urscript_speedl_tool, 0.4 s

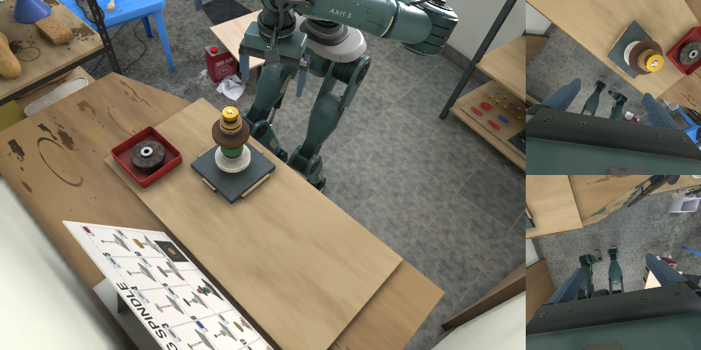R -197 596 977, 0 100 0, -75 0 66, 110. L 36 569 622, -1 100 0, -94 0 33, 110. Base. Camera 857, 2 83 56, 100 -3 0

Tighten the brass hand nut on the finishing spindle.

speedl(in_tool([0.000, 0.000, 0.000, 0.00, 0.00, 0.00]), a=5) # right
rq_move(0) # right
speedl(in_tool([-0.067, -0.090, -0.015, 0.00, 0.00, 0.00]), a=5) # left
rq_move(1) # left
set_base([0.000, 0.000, 0.000])
